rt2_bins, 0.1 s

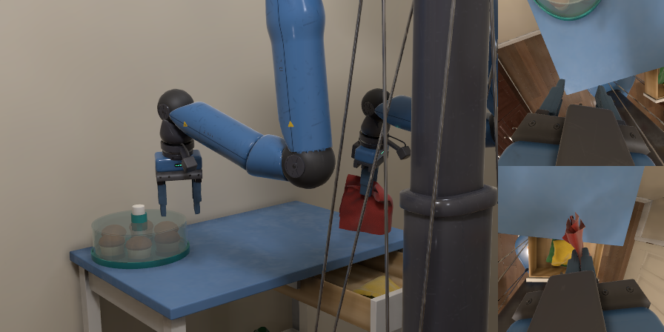R 302 -199 976, 26 -11 -96, 36 -91 20, 7. L 359 290 1002, 16 -8 -98, -42 -91 0, 60. Base. Camera -984 1012 1401, 81 -55 -20, -56 -83 -3

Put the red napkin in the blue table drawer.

0 120 124 127 125 130 118 238 128 128 128 128 128 128 91 128 128 128
